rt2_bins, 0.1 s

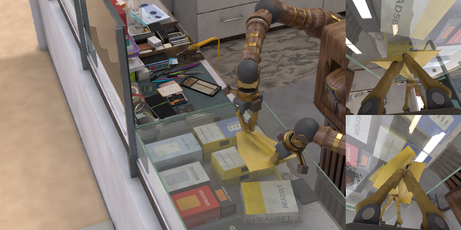R 506 48 195, 0 8 -100, -97 -26 -2, 2. L 472 183 160, 13 -49 -86, 97 25 0, 1. Camera 1174 1350 1365, -24 -76 -61, -94 34 -5

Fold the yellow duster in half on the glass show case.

0 127 129 124 136 129 120 255 131 130 128 132 129 121 255
